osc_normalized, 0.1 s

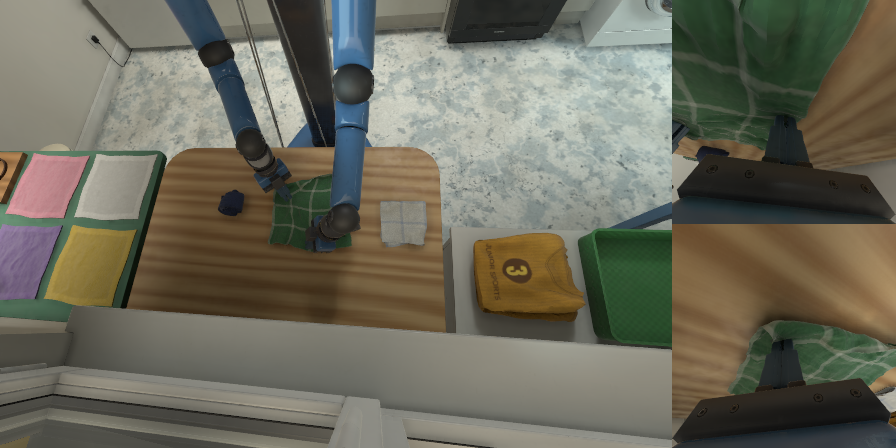R 435 -21 155, 25 20 -95, -63 77 0, 4. L 595 77 157, 9 -52 -85, 98 18 0, 4. Base. Camera 812 276 1028, -31 -14 -94, -8 99 -12

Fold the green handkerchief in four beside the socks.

[0.000, 0.000, 0.000, 0.000, 0.000, 0.000, 0.85, 0.000, 0.000, 0.000, 0.000, 0.000, 0.000, 0.85, 0.000, 0.000, 0.000]
